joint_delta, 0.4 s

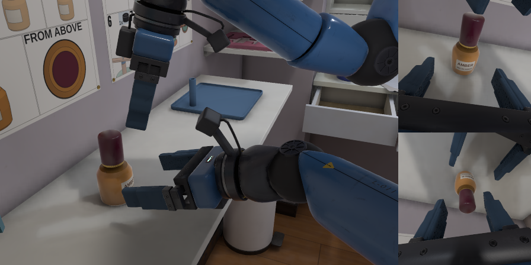R joints -37 23 100 0 -107 0, 499 96 154, 22 16 -96, -60 80 0, 60. L joints -35 -21 104 -72 -42 -99, 466 117 57, 95 11 -29, 12 -99 0, 94. Torso joints 785. Base. Camera 173 467 358, 46 -77 -45, -86 -51 -1

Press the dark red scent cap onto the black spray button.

done
